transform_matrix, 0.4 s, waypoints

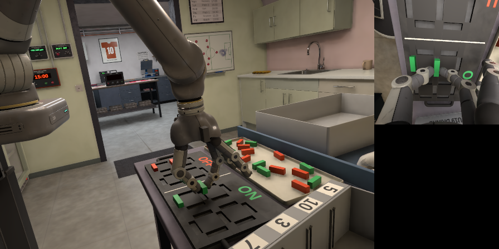R 520 -241 55, 3 0 -100, 99 16 3, 9, tips 0 -18 176, 30 110 168, 0 15 178, -30 111 168. Camera 398 -765 337, 19 95 -24, 97 -22 -11
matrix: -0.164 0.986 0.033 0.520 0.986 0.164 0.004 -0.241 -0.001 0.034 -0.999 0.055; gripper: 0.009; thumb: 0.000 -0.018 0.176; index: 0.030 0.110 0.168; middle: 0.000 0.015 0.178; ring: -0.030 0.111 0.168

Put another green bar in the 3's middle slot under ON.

matrix: -0.164 0.986 0.025 0.521 0.986 0.164 0.008 -0.240 0.004 0.026 -1.000 0.043; gripper: 0.000; thumb: 0.000 -0.014 0.174; index: 0.030 0.110 0.169; middle: 0.000 0.010 0.176; ring: -0.030 0.110 0.168
